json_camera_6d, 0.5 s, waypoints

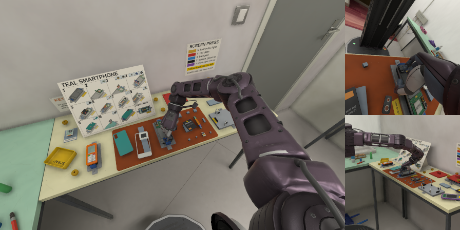R -4 88 661, -3 71 70, -43 62 -65, 17, tips 14 19 91, 14 59 94, 5 36 62, -9 34 55, -18 33 50. Base. Head -20 49. Camera 581, 0 -66 -75
{"arm": {"position": [-0.004, 0.088, 0.661], "rotation": [0.901, 0.320, -0.292, -0.432, 0.622, -0.653], "gripper": 0.017, "thumb": [0.014, 0.019, 0.091], "index": [0.014, 0.059, 0.094], "middle": [0.005, 0.036, 0.062], "ring": [-0.009, 0.034, 0.055], "little": [-0.018, 0.033, 0.050]}, "base": [0.000, 0.000, 0.000], "head": [-0.352, 0.849]}

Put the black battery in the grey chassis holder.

{"arm": {"position": [0.019, 0.061, 0.657], "rotation": [0.532, 0.638, -0.557, -0.845, 0.364, -0.391], "gripper": 0.017, "thumb": [0.013, 0.019, 0.091], "index": [0.014, 0.060, 0.092], "middle": [0.005, 0.037, 0.062], "ring": [-0.009, 0.034, 0.055], "little": [-0.017, 0.033, 0.050]}, "base": [-0.001, -0.001, 0.000], "head": [-0.352, 0.849]}
